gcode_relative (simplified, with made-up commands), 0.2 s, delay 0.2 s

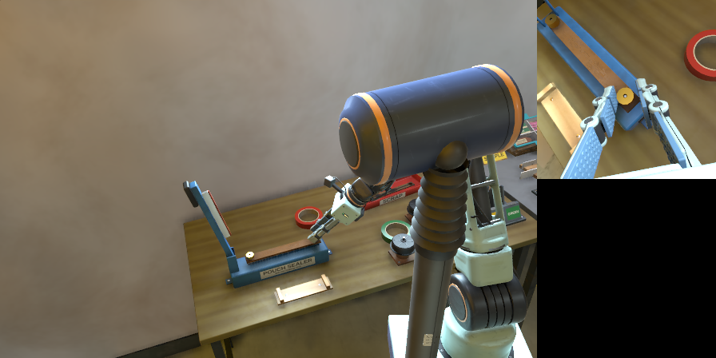R 415 336 102, 11 63 -77, 98 -18 0, 29. Base. Camera -523 267 965, 81 16 -57, 11 -99 -13

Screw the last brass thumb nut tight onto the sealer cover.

G91 G1 X-8.3 Y4.3 Z0.5 A0.0 B-0.1 C7.1 S29.3
